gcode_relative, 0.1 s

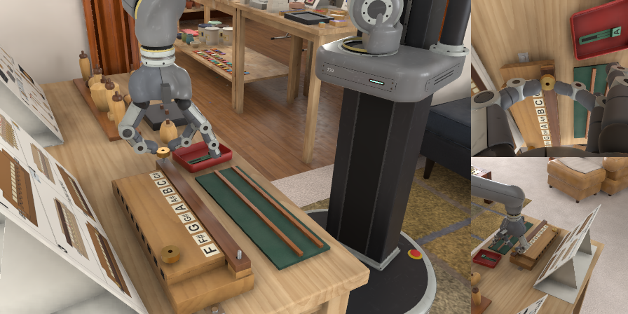R 649 -99 82, 0 0 -100, -90 44 0, 19, tips 0 -25 158, 30 100 175, 0 17 160, -30 95 176. Camera 1088 528 476, -63 -62 -48, -71 71 1

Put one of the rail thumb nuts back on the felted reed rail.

G91 G1 X0.5 Y0.6 Z-1.3 A0.0 B0.0 C0.0 S3.7
